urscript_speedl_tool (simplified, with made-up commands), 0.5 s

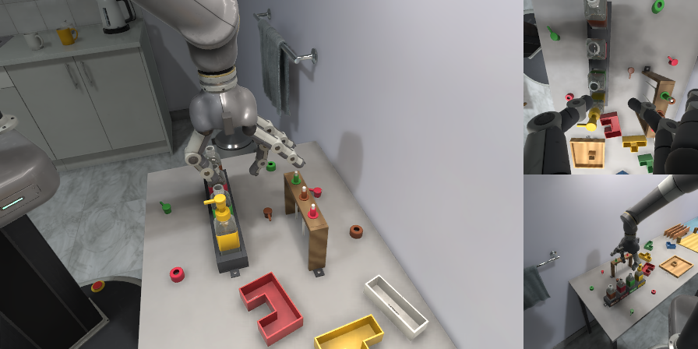R -83 395 506, 1 100 1, 97 -1 23, 60, tips 0 -43 176, 30 124 158, 0 41 178, -30 124 158. Base. Camera 578, -4 63 78, 100 7 0

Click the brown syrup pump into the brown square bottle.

speedl(in_tool([-0.089, 0.202, -0.037, 0.00, 0.00, 0.00]), a=5)
rq_move(153)
set_thumb([0.000, 0.000, 0.000])
set_index([0.000, 0.000, 0.000])
set_middle([0.000, 0.000, 0.000])
set_ring([0.000, 0.000, 0.000])
set_base([0.000, 0.000, 0.000])
